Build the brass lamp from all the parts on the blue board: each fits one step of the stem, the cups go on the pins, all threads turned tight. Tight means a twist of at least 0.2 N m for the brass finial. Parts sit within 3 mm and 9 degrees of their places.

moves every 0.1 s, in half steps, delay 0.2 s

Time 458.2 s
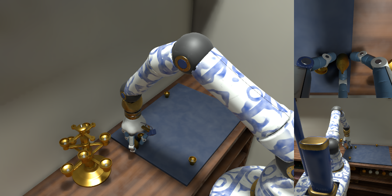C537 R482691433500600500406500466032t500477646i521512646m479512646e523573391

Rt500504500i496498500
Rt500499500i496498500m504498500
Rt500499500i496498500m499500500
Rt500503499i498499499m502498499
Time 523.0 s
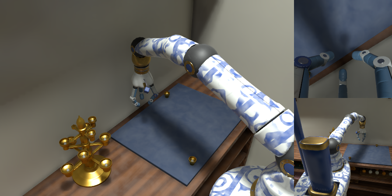C537 R489675480500600499405500530042t500471646i525515647m475514647e533592416

hold
hold
R498498499 B500497500
B500488500
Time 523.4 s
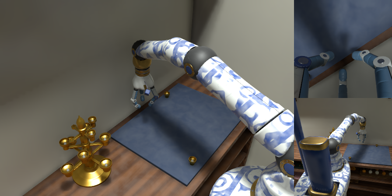C537 R489677481500600499405500531042t500471646i525515647m475514647e533593416

B500475501
B500464501
B501456501
B501450502
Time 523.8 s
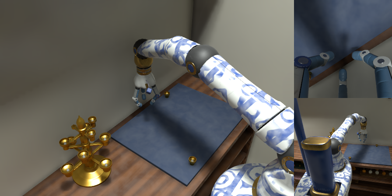C537 R491677483500600500405500530042t500471646i525515647m475514647e537593420

B500447502
R502500501 B500448502
B500453501
B501460501
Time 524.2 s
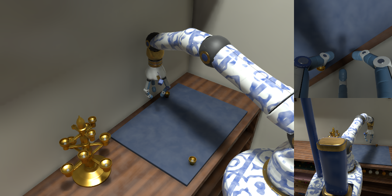C537 R504677500500600499405500530042t500471646i525515647m475514647e549593436

B500469501
B500481501
hold
hold
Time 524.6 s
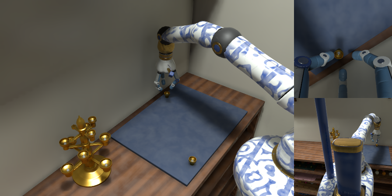C537 R515677513500600499404500530042t500471646i525515647m475514647e559593449

hold
hold
hold
hold
